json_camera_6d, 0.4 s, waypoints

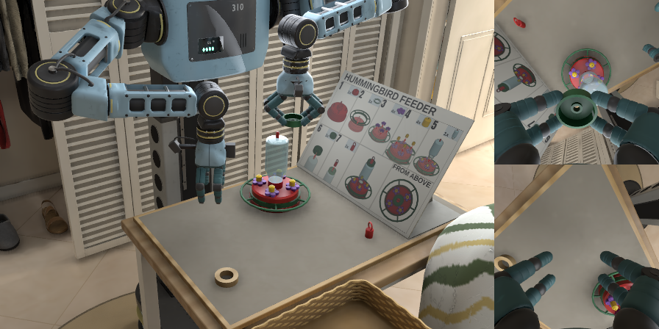R -80 62 1179, -2 88 47, 4 -47 88, 62, tips 19 -39 122, 19 39 122, -19 39 122, -19 -39 122. L 108 -93 1231, -1 89 45, -100 -1 0, 32, tips 19 24 110, 19 -24 110, -19 -24 110, -19 24 110. Base. Camera 711, 1 -89 -46
{"right": {"position": [-0.080, 0.062, 1.179], "rotation": [-0.999, -0.032, 0.025, 0.037, -0.465, 0.884], "gripper": 0.062, "thumb": [0.019, -0.039, 0.122], "index": [0.019, 0.039, 0.122], "middle": [-0.019, 0.039, 0.122], "ring": [-0.019, -0.039, 0.122]}, "left": {"position": [0.108, -0.093, 1.231], "rotation": [-0.002, 0.455, -0.891, -1.000, -0.010, -0.003], "gripper": 0.032, "thumb": [0.019, 0.024, 0.110], "index": [0.019, -0.024, 0.110], "middle": [-0.019, -0.024, 0.110], "ring": [-0.019, 0.024, 0.110]}, "base": [0.000, 0.000, 0.000]}

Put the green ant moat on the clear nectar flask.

{"right": {"position": [-0.080, 0.062, 1.179], "rotation": [-0.999, -0.031, 0.025, 0.037, -0.465, 0.885], "gripper": 0.062, "thumb": [0.019, -0.040, 0.123], "index": [0.019, 0.039, 0.122], "middle": [-0.019, 0.039, 0.122], "ring": [-0.019, -0.040, 0.122]}, "left": {"position": [0.072, -0.103, 1.253], "rotation": [0.013, 0.462, -0.887, -1.000, -0.008, -0.019], "gripper": 0.017, "thumb": [0.019, 0.021, 0.108], "index": [0.019, -0.017, 0.108], "middle": [-0.019, -0.018, 0.108], "ring": [-0.019, 0.018, 0.108]}, "base": [0.000, 0.000, 0.000]}
